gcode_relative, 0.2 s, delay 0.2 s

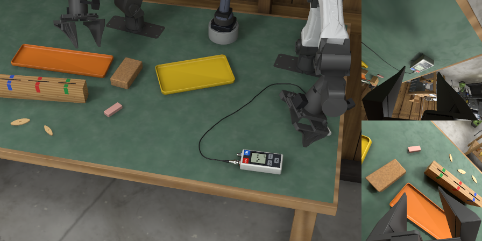R 324 -319 120, 54 24 -81, 78 -49 38, 75. L 429 370 97, 26 -44 -86, 80 59 -6, 75. Camera 1505 527 1250, -63 -29 -72, -39 92 -4

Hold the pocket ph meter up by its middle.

T2 G91 G1 X16.6 Y-11.7 Z-2.4 A0.2 B-0.2 C-6.9 S75.0
